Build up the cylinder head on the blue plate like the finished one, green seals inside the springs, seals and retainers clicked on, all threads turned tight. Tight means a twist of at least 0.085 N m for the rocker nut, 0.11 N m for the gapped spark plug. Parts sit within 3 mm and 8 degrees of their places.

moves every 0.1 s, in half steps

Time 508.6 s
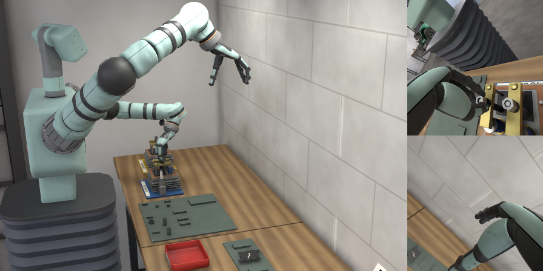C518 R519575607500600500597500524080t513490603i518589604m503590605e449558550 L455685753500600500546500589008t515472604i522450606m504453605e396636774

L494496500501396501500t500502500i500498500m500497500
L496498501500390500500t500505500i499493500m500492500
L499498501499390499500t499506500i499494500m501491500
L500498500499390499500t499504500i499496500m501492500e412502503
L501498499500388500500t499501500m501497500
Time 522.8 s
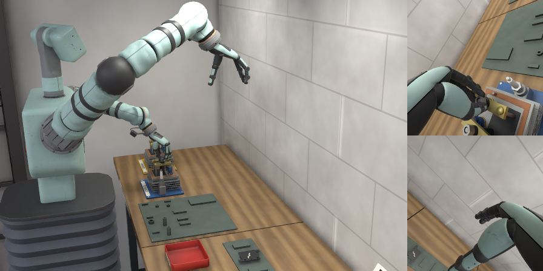C518 R518575607500600500597500524080t513490603i518589604m503590605e449558550 L454686753499600500405499532005t513469604i521451605m504453605e365623780

L500494500499602499500
L500494497499608499500
L500494497499612499500
L500494497499612499500
L499494496500610500500
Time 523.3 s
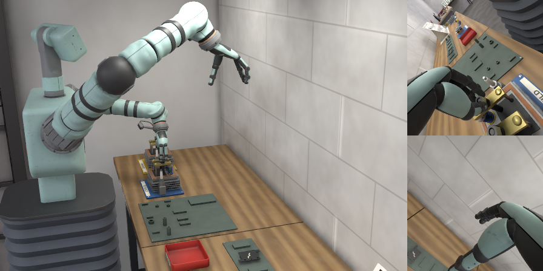C518 R518575608500600500597500524080t513490603i518589604m503590605e449558550 L455686753500600500477500597005t514469604i521451605m504453606e381631778

L497494494500610500500t500490497i498506498m500506497
L497494494500610500500t500498499i500501499m500501499
L497494497503584500500t501500500i500499500m500499500
L497494497503500500500t500500499i500498500m500498500
L496494498501424501500t500501500i500498500m500497500
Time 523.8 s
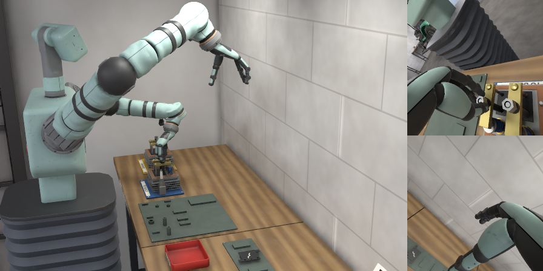C518 R519575607500600500597500524080t513490603i518589604m503590605e449558550 L455685753500600500542500591009t514472604i521450605m504452605e396632775

L494496500500396500500t500501499i500497500m500497500
L496496501500390500500t500504500i500495500m500493500
L500496500499390499500t500505500m501494500
L501498499499390499500t499504500i499497500
L500498500500390500500t499502500
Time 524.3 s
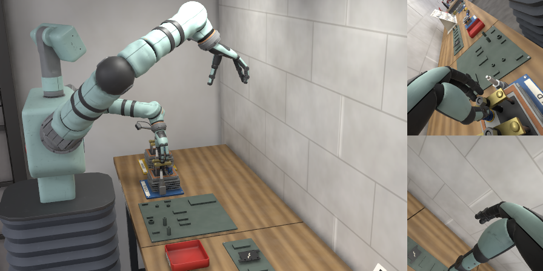C518 R518575607500600500597500524080t513490603i518589604m503590605e449558550 L455685753499600500445499584020t513477604i521444605m505445605e374628779

L499496499501390499500e446456507
L499496496501394499500
L499496493499400499500e472520494
L497496494499398499500
L497498500500392497500e499584476
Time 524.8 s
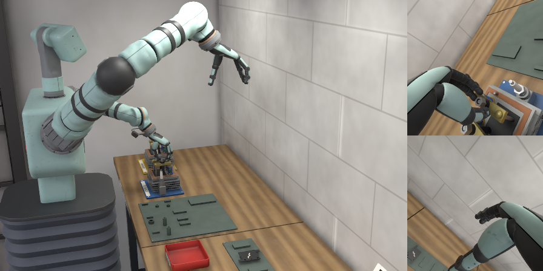C518 R518575607500600500597500524080t513490603i518589604m503590605e449558550 L454685753498600499400498499021t513478604i520444605m505444605e364627779

L501496501503388497500
L501496501503388500500
L500496500503390500500
L499496499503398500500
L499496496503436500500
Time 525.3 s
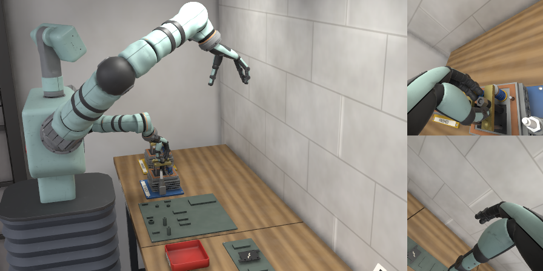C518 R518575607500600500597500524080t513490603i518589604m503590605e449558550 L455685753501600499450499414021t513478604i520444605m505444605e377651769

hold
hold
hold
hold
hold
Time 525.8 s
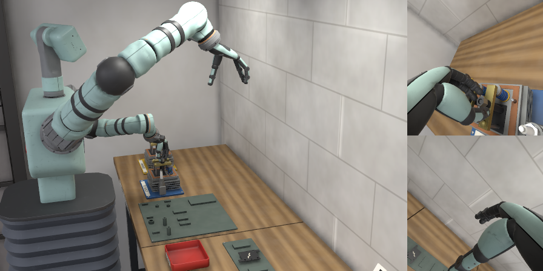C518 R518575607500600500597500524080t513490603i518589604m503590605e449558550 L455685753500600500458500409021t513478604i520444605m505444605e380654767

L500498500
Lt500497500i500502500m500503500
L499498499t500495500i500504500m500505500
Lm501505500
Lt500496500i500504500m501505499
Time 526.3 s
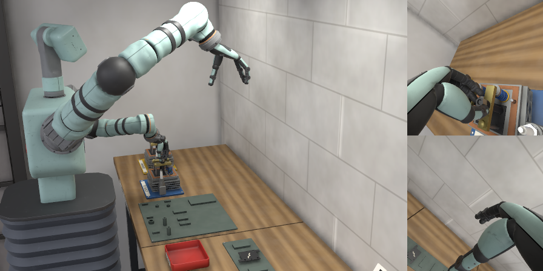C518 R518575607500600500597500524080t513490603i518589604m503590605e449558550 L455685753500600500458500409014t513474604i520447605m505448606e380654767

Lt500497500i500504500m500505499
Lt500496500i500504500m500501500
Lt500501500i500504500
Lt500495498i499502499m500503498
Lt501488496i499504498m499506497
Lt501487496
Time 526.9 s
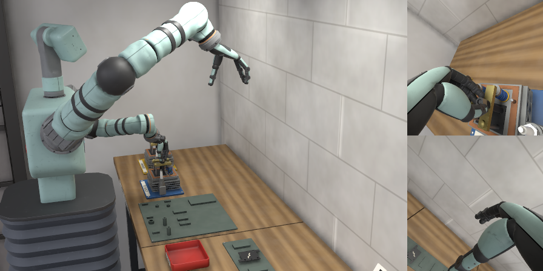C518 R518575607500600500597500524080t513490603i518589604m503590605e449558550 L455685753500600500458500409008t513472604i520451605m505451605e380654767

L497498500500506500500
L497498500500546500500i499504499
L499496501500588500500i499505498m500505498
L499496501500606500500t501487496i498506498m500506498
L499496501499612499500t501486495i498507498
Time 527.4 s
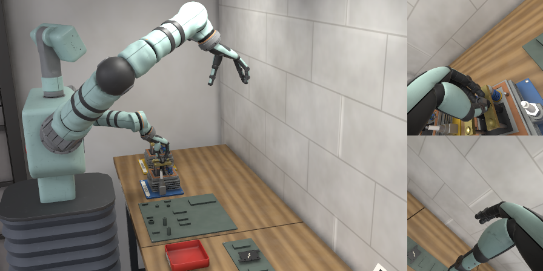C518 R518575607500600500597500524080t513490603i518589604m503590605e449558550 L455686753499600500412499453006t513470604i520451605m504452604e369641775

L499498499499612499500t501485494m500506497
L499498499499610499500t501485494i498509497m500507497
L499496499499606499500
L500496500500602497500e521470508
L500496500501602499500
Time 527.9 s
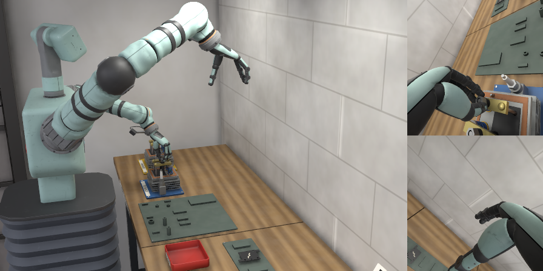C518 R518575607500600500597500524080t513490603i518589604m503590605e449558550 L455686753499600501414499550006t514470604i520450605m504452605e366622780

L500494500499606499500
L500496497499610499500
L500496497499612499500t499486495m501507497
L499496496500612500500
L499496496500610500500
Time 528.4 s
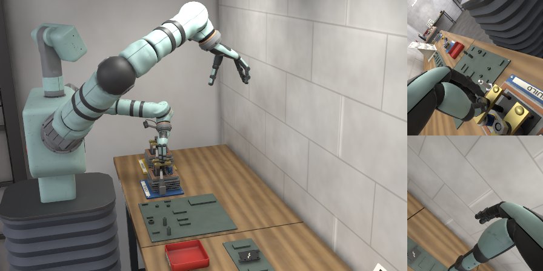C518 R518575607500600500597500524080t513490603i518589604m503590605e449558550 L455686753500600500500500600006t513470604i520450605m505452605e384631778

L497496497500610500500
L497496497501608499500t500487495i499508497m500506497
L496494498501574499500t500494498i499503499m500503499
L497494500500530500500t501500500i500499500m499500500
L496496498t501501500i500498500m500499500
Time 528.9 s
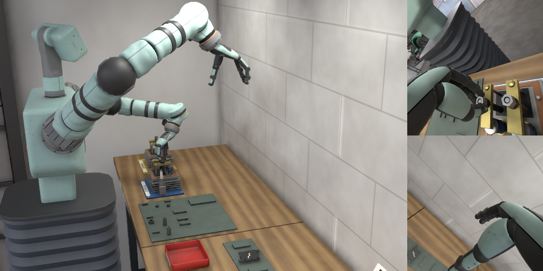C518 R518575607500600500597500524080t513490603i518589604m503590605e449558550 L455685753500600500560500580009t513472604i520449605m504451606e400631774

Lt500502500i500498500m500498500
Lt500502500i500498500m500497500
Lt500504500i500495500m500494500
Lt500504500m501493499
Lt500503500m501495500
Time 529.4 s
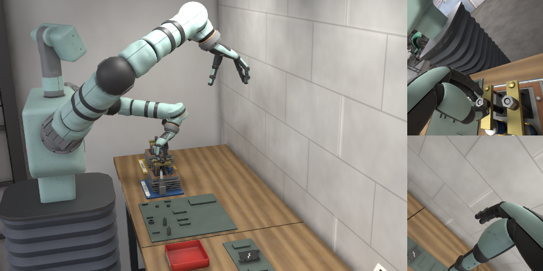C518 R518575607500600500597500524080t513490603i518589604m503590605e449558550 L455685753500600500560500580019t513477604i520444605m505445605e400631774

Lm501498500
L499496499500498500500
L499496499500468500500
L497498500500428500500
L496498501500408500500
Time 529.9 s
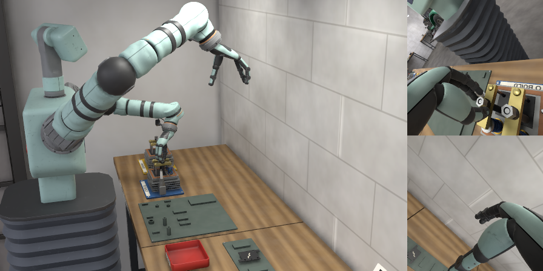C518 R518575607500600500597500524080t513490603i518589604m503590605e449558550 L455685753500600500528500596021t513477604i520444605m506444605e395631776

L497496500500404500500
L497496500500402500500
L497498500499402499500
L499498499500402497500
L499498499501402499500
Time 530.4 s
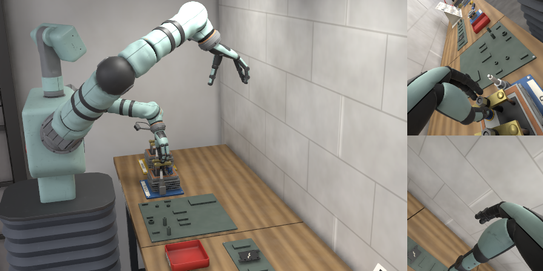C518 R518575607500600500597500524080t513490603i518589604m503590605e449558550 L455686753499600501439499580021t513477604i520444605m506444605e374627779

L499496499500404500500
L497496497499404499500e463462505
L496498496499404499500
L497498494500406500500
L500496497501404499500e492558488
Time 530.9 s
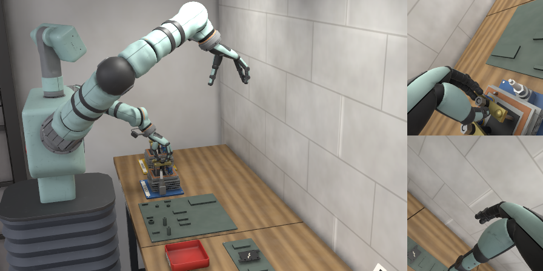C518 R518575607500600500597500524080t513490603i518589604m503590605e449558550 L454686753498600500400498501021t513477604i520444605m506444605e365622780

L500496500500404497500
L500494503502434496500
L501494501501474499500
L499498499501494501500
hold
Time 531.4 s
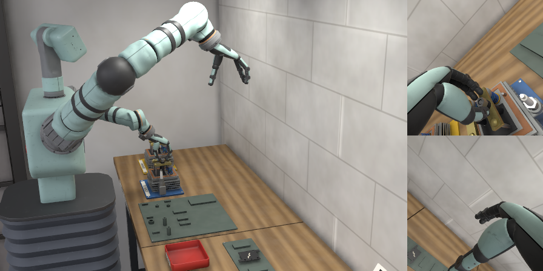C518 R518575607500600500597500524080t513490603i518589604m503590605e449558550 L455685753500600500407500463021t513477604i520444605m506444605e366632778

L497498500
Lt500498500i500501500m500502500
Lt500495500i500505500m500505500
hold
Lt500496500i500505500m500505500
Lt500501500i500505500m500505500
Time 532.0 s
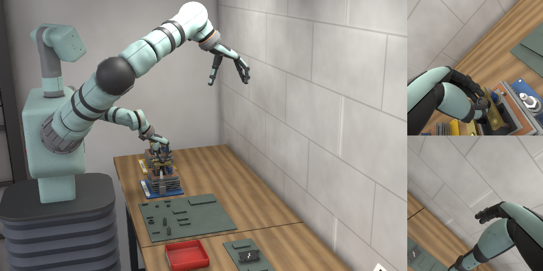C518 R518575607500600500597500524080t513490603i518589604m503590605e449558550 L455685753500600500407500463012t513474605i520449605m506449605e366632778

Li500505500m500505500
Li500505500m500505500
Lt500497499i499502499m500501499
Lt501489497i498505498m499504497
Lt502481494i498508496m499507495
